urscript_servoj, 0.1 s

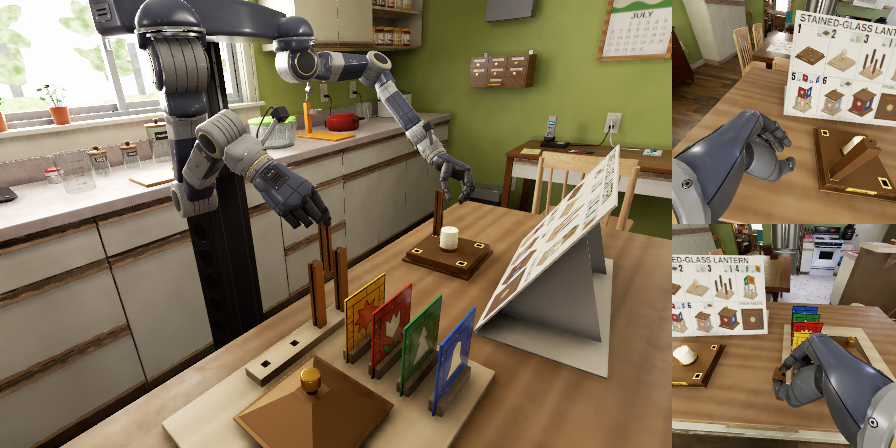R joints 24 -10 -1 132 24 -78 21, 402 -212 180, 26 50 -83, 89 -46 1, 4, tips 15 31 124, 16 58 125, 6 44 69, -9 40 62, -18 35 59. L joints 63 82 -129 83 40 5 100, 551 244 98, 15 -66 -73, -97 -22 1, 16, tips 15 -31 124, 21 -62 126, 4 -62 125, -12 -63 122, -28 -65 109. Torso joints 699. Base. Camera 751 -760 439, -47 80 -39, 87 49 -5
servoj([0.4141, -0.1784, -0.0231, 2.2995, 0.4157, -1.3657, 0.3658]) # right
rq_move(243) # right
set_thumb([0.015, 0.031, 0.124]) # right
set_index([0.016, 0.058, 0.125]) # right
set_middle([0.006, 0.044, 0.069]) # right
set_ring([-0.009, 0.040, 0.062]) # right
set_little([-0.018, 0.035, 0.059]) # right
servoj([1.0941, 1.4318, -2.2522, 1.4522, 0.6998, 0.0847, 1.7405]) # left
rq_move(213) # left
set_thumb([0.015, -0.031, 0.124]) # left
set_index([0.021, -0.062, 0.126]) # left
set_middle([0.004, -0.062, 0.125]) # left
set_ring([-0.012, -0.063, 0.122]) # left
set_little([-0.028, -0.065, 0.109]) # left
set_torso([0.699])
set_base([0.000, 0.000, 0.0000])

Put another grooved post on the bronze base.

servoj([0.3986, -0.0969, -0.0162, 2.2420, 0.5238, -1.4510, 0.2513]) # right
rq_move(255) # right
set_thumb([0.019, 0.059, 0.113]) # right
set_index([0.021, 0.033, 0.113]) # right
set_ring([-0.010, 0.040, 0.061]) # right
set_little([-0.018, 0.036, 0.059]) # right
set_base([0.000, 0.000, 0.0002])
